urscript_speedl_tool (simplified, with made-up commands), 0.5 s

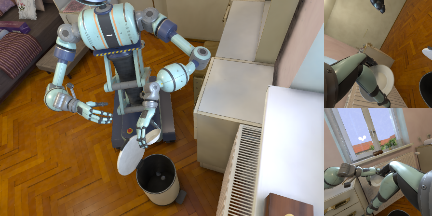R -355 749 561, 83 49 24, 43 -30 -85, 96, tips 15 -12 123, 21 106 124, 4 106 125, -13 107 122. L -170 834 451, 22 88 -43, 57 25 78, 96, tips 15 15 122, 21 -105 124, 4 -105 125, -12 -101 122. Camera 1600, -11 80 59, 99 14 0

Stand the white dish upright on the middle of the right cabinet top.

right: speedl(in_tool([0.000, 0.000, 0.000, 0.00, 0.00, 0.00]), a=5)
right: rq_move(0)
right: set_thumb([0.000, 0.000, 0.000])
right: set_index([0.000, 0.000, 0.000])
right: set_middle([0.000, 0.000, 0.000])
right: set_ring([0.000, 0.000, 0.000])
left: speedl(in_tool([-0.084, 0.092, -0.059, -0.22, 0.13, -0.66]), a=5)
left: rq_move(17)
left: set_thumb([0.000, 0.000, 0.000])
left: set_index([0.000, 0.000, 0.000])
left: set_middle([0.000, 0.000, 0.000])
left: set_ring([0.000, 0.000, 0.000])
